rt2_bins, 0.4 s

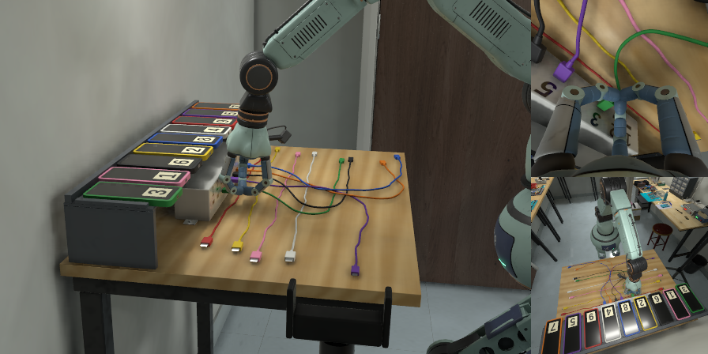R 564 54 27, 13 -4 -99, -27 96 -8, 0, tips 0 -7 133, 7 4 132, -6 5 133. Base. Camera 321 1302 474, 15 -94 -31, -99 -16 1

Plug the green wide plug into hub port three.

0 132 128 128 128 128 128 235 128 128 128 128 128 128 128 128 128 128 128 128
